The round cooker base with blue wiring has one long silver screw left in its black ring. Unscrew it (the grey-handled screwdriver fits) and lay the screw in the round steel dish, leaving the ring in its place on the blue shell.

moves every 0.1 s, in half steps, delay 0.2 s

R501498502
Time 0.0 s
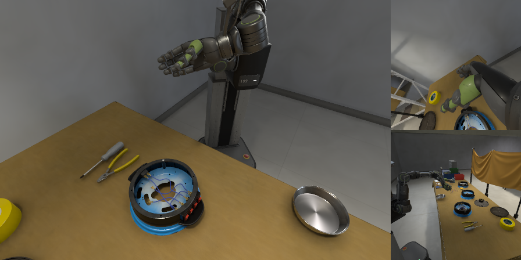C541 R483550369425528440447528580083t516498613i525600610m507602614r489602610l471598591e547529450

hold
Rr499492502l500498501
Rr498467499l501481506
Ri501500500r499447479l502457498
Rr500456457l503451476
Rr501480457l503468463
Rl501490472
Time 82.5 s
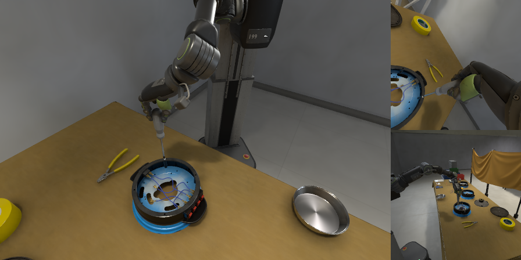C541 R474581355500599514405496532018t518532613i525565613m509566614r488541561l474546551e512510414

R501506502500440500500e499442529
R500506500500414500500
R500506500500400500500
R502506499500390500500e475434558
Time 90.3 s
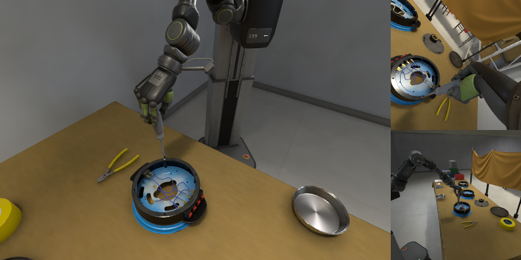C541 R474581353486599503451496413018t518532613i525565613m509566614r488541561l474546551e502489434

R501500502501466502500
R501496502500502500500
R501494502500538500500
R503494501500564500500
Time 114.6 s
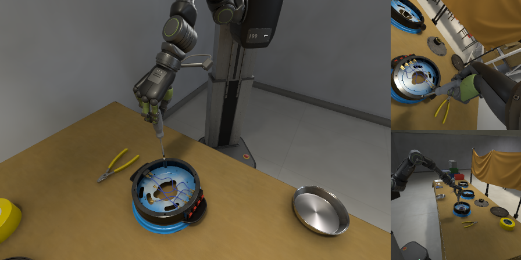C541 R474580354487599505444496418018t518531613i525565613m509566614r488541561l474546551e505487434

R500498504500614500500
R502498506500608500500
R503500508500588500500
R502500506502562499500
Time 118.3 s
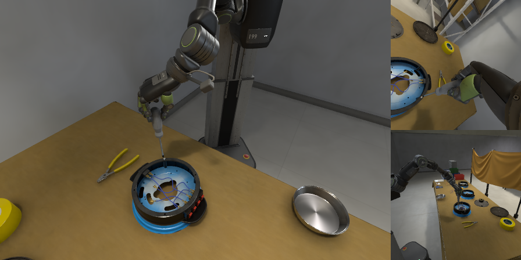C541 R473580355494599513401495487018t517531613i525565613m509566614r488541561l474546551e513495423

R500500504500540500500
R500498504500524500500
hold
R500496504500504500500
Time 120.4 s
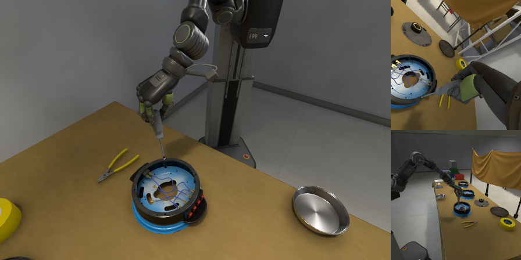C541 R473581354488599506429495430018t517532613i525565613m509566614r488541561l474546551e508489430

R504500502500440500500
R504494502
R501490502500514500500
R503490501500550500500
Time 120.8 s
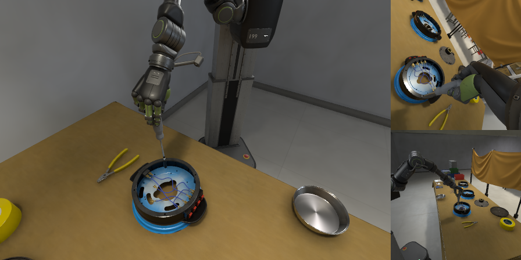C541 R473581354486599499481496402018t517531613i525565613m509566614r488541561l474546551e490491442

R506492501501574502500
R506496501498590501500e600490441
R498496501498604501500
R495498503498612501500
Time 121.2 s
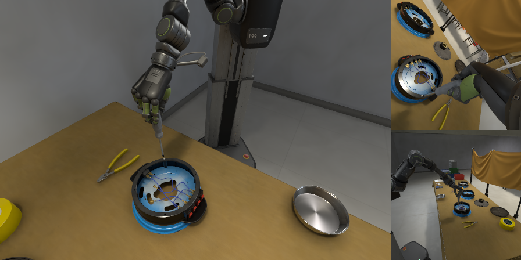C541 R473580354486599503457497410018t517531613i525565613m509566614r488541561l474546551e500487437

R499498506500614500500e540548439
R502500506500614500500
R503498505500612500500
R503498505502590499500
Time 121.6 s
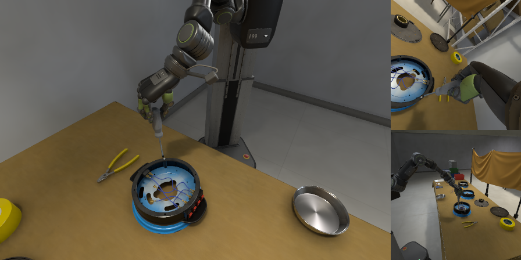C541 R472580354491599511408495461018t517531613i525565613m509566614r488541561l474546551e512492426

R502500506502564499500
R500498507500538500500
R499496506500522500500
R502496503500510500500
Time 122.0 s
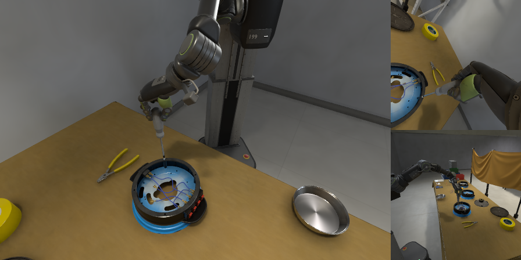C541 R473580355499599515403496522018t517531613i525565613m509566614r488541561l474546551e514506416

hold
hold
hold
hold
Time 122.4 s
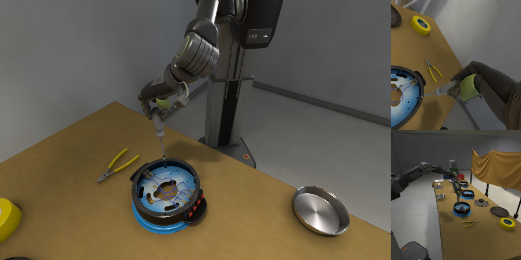C541 R473580355501599515405496532018t517531613i525565613m509566614r488541561l474546551e514509414

R499498503
R501502502
R501508502
R501510502498496501500
R501506502498470501500e508470512
R501506502500440500500
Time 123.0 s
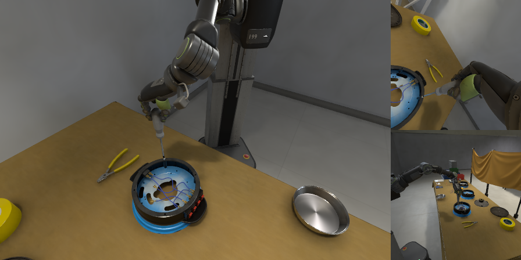C541 R473581355500599515405496532018t517531613i525565613m509566614r488541561l474546551e513509414

R502506499502414499500
R502506499502400499500e492426550
R502506499500390500500
R503504501500384500500
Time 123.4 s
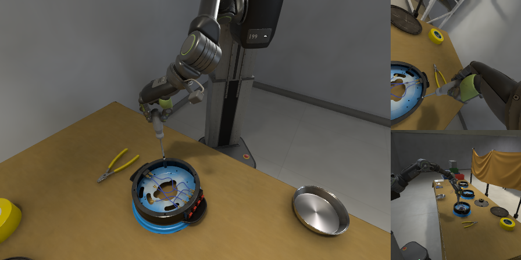C541 R473581355496599513400495507018t517531613i525565613m509566614r488541561l474546551e514500419

R506506501500380500500e458458557
R506506501500380500500
R507506503500396500500
R505504504502412499500
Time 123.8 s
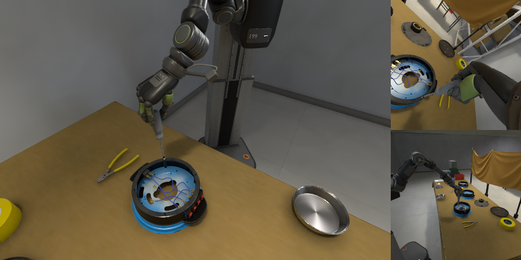C541 R473581354488599508422496438018t517531613i525565613m509566614r488541561l474546551e508489430

R504500502500440500500
R503494501
R503490501501512502500
R503490501501550502500e591464454
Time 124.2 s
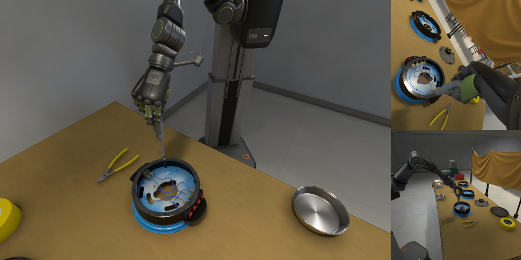C541 R473581353486599499477496403018t517531613i525565613m509566614r488541561l474546551e489491442

R506492501501574502500e615468439
R504496502500592500500e600490441
R498496501497606499500
R495498503498612501500
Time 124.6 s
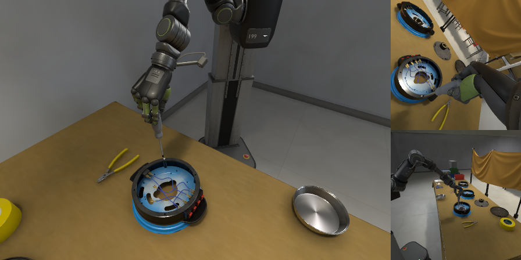C541 R473580354486599503458496409018t517531613i525565613m509566614r488541561l474546551e501487436

R498498504500612500500
R502498506500612500500e527564438
R503498508500612500500
R504500507500590500500
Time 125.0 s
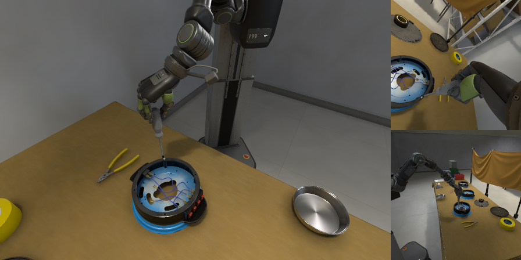C541 R473580354491599511408496461018t517531613i525565613m509566614r488541561l474546551e512492425

R502500506502564499500
R499498506502538499500
R500496504500522500500
hold
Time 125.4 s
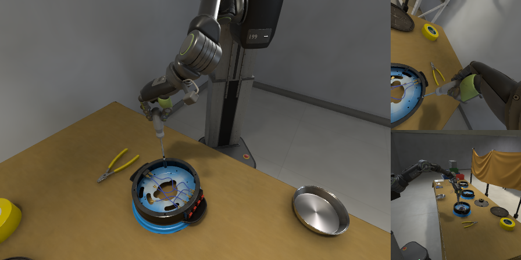C541 R473580355499599514403496522018t517531613i525565613m509566614r488541561l474546551e514505416

hold
R501498502500500500500
R499498503
hold
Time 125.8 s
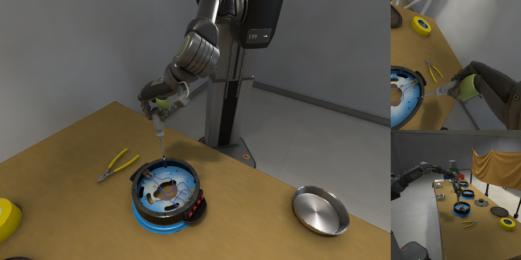C541 R473580355500599514405496532018t517531613i525565613m509566614r488541561l474546551e514509414

hold
hold
R502498503
R501502502
R501508502
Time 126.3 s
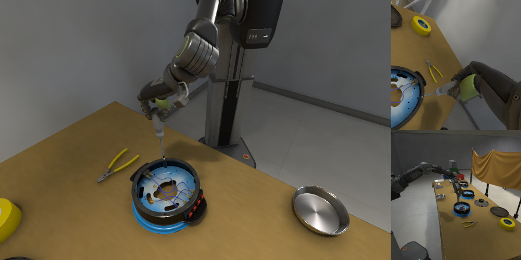C541 R473580355500599514405496532018t517531613i525565613m509566614r488541561l474546551e514509414

R501510502500496500500
R501506502500470500500e508470512
R501506502500440500500
R501506502500414500500
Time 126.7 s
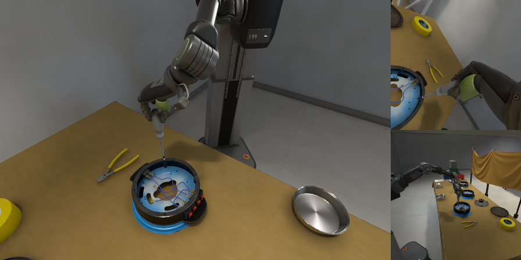C541 R473581355500599514405496530018t517531613i525565613m509566614r488541561l474546551e514509414

R500506500500400500500
R502506499500390500500e484434557
R502506499500384500500
R507506500500382500500
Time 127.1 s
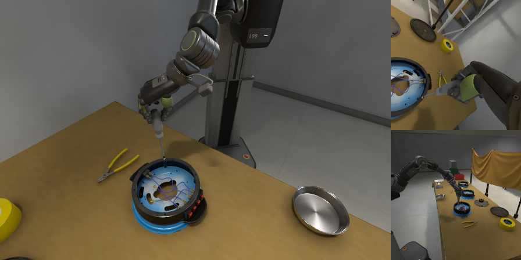C541 R473581354493599512402496482018t517531613i525565613m509566614r488541561l474546551e513496421

R508506502500382500500e440474555
R507506503500394500500
R504504502500410500500
R503500501500440500500
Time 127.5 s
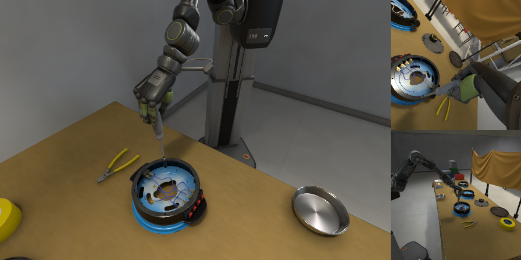C541 R473581353487599504443496418018t517532613i525565613m509566614r488541561l474546551e506488433

R503494501
R503490501501514502500
R504490502501550502500e594462454
R506492501501574502500e615468439
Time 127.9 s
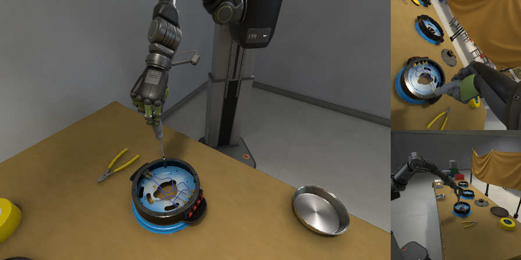C541 R473581354487599498483496401018t517531613i525565613m509566614r488541561l474546551e487492443

R504496502500590500500e598492442
R498496501497604499500
R495498503498612501500
R498498504500614500500
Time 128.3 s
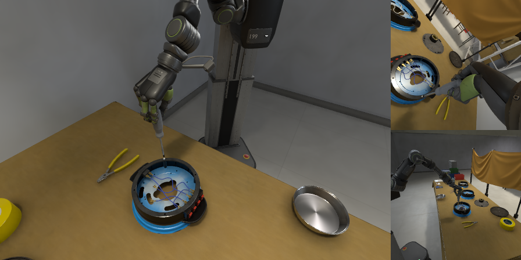C541 R473580354487599506436496423018t517531613i525565613m509566614r488541561l474546551e506487434

R502498506500612500500
R503498508500610500500e518576439
R503500505500590500500e512574448
R503500505502562499500
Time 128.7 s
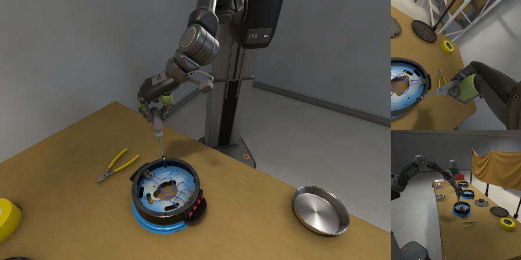C541 R473580355494599513401496489018t517531613i525565613m509566614r488541561l474546551e513495422

R500498504500538500500
R499498506500522500500
R500496504500510500500
hold
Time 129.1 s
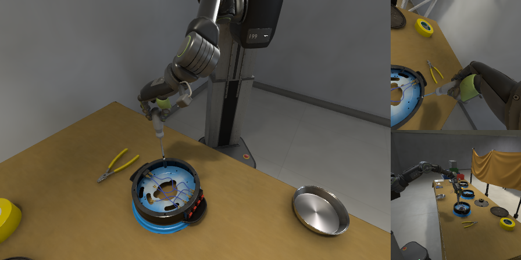C541 R473580355500599514404496528018t517531613i525565613m509566614r488541561l474546551e515507415

hold
hold
R499480503
R496466505497500499500
R474468519489500502500
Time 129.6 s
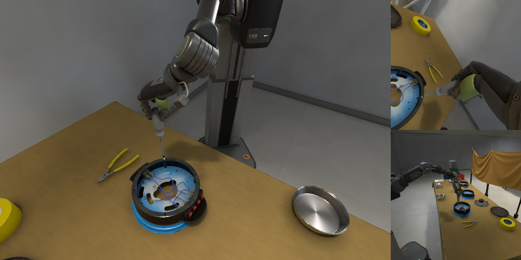C541 R473580355500599515405496532018t517531613i525565613m509566614r488541561l474546551e514509414

R448484538483500504500
R423506554475500506500e473444543
R410524560470500505500e473452543
R407534562468500506500
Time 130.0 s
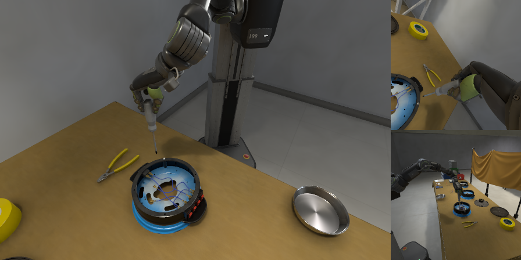C541 R466576359499600507405497532018t517531613i525565613m509566614r488541561l474546551e512502418

R408536561468500506500
R406542557469502508500
R406544546469506510500
R404552528468510513500
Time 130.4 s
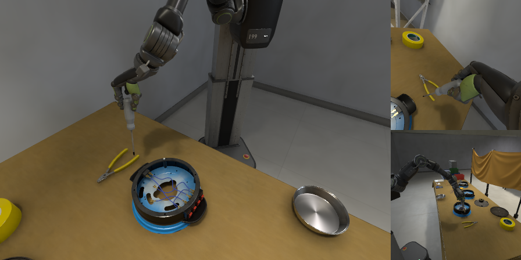C541 R447583370495599485405500532018t517531613i525565613m509566614r488541561l474546551e506494426

R402558513469514515500e489560457
R402560503469516515500e493580448
R406558501470516517500e492592450
R417556503472514515500e490596459
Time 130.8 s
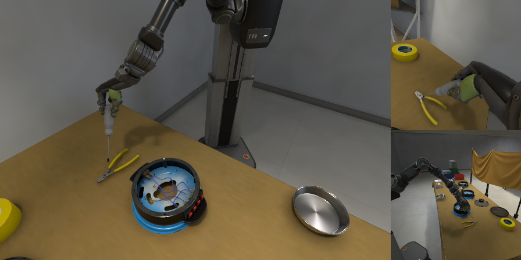C541 R428594375486593466408500539018t517531613i525565613m509566614r488541561l474546551e502499424

R431554503477512512500e491596468
R456554502484508508500e493584478
R477552501490504506500
R493542500
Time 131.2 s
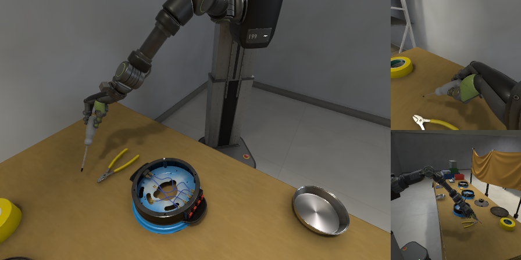C541 R412605375475585453412500547018t517531613i525565613m509566614r488541561l474546551e500516416

R500530500
R503514501
R501504502
hold
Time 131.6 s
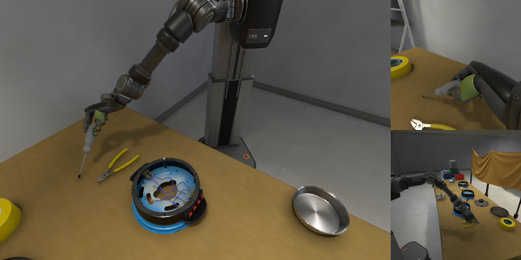C541 R410613375473583451412500548018t517531613i525565613m509566614r488541561l474546551e500527414

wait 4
R504496500
hold
hold
hold
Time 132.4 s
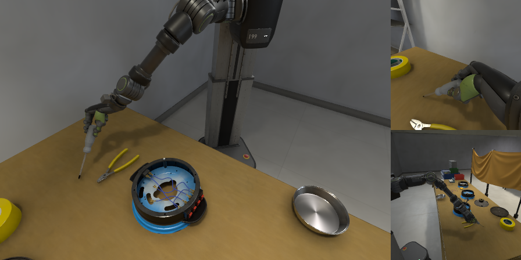C541 R410613375473583451412500548018t517531613i525565613m509566614r488541561l474546551e500528414

R509504506t502523492i500498500m498492498r500505503l500498507
R516512511501500502500t499507499i501499500m498497499r500505502l500498506
R525526517500500504500r500503500l500499504
R530536521502500506500t500506499l500500499
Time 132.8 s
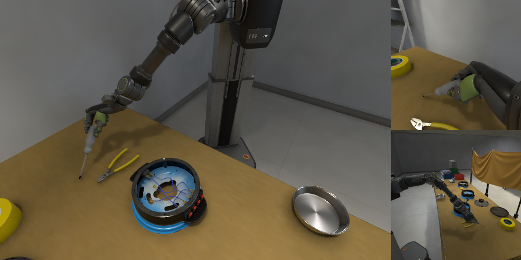C541 R411614375473583451412500548019t517532613i525566613m508567615r488543562l474544554e500528413

R529546527503500508500r500500498
R525550529504500507500
R519556530504500507500
R516556525503500508500
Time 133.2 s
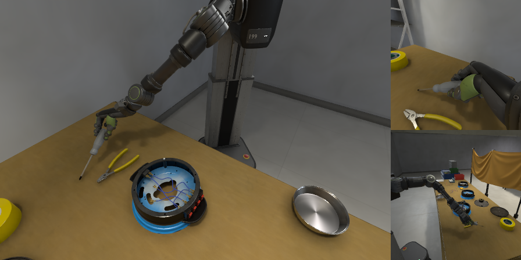C541 R416622379469582452412495548020t516530614i526566613m507568615r488545561l474544555e510537410

R514554522503500508500t502508498r500501499
R511548517503502508500
R509542514
R506532510502500503500
